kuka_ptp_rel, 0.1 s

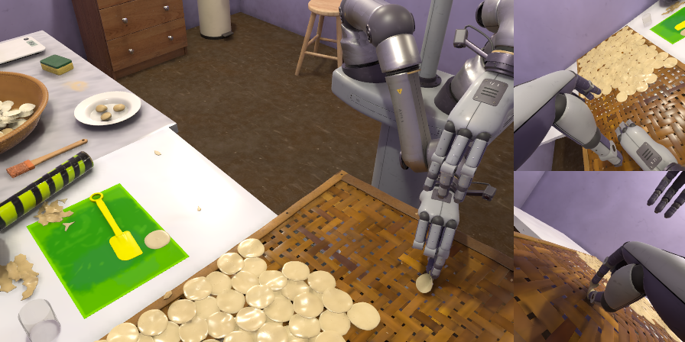R joints -46 85 82 -146 60 152, 549 348 34, 60 22 -77, 72 26 64, 0, tips 17 37 137, 24 67 138, 5 36 97, -11 30 88. L joints 0 12 113 -52 24 40, 531 329 247, 0 0 -100, -100 -7 0, 106, tips 17 12 136, 28 -115 137, 5 -116 138, -18 -116 134. Camera 1158 532 710, -54 -56 -62, -71 71 -2

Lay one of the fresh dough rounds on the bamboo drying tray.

R: PTP_REL {A1 -0.13, A2 -0.17, A3 0.53, A4 0.02, A5 0.32, A6 0.21}
R: GRIP(1.4)
R: SET_thumb({thumb_x 0.0, thumb_y -3.2, thumb_z -0.2})
R: SET_index({index_x 0.5, index_y 2.4, index_z 0.1})
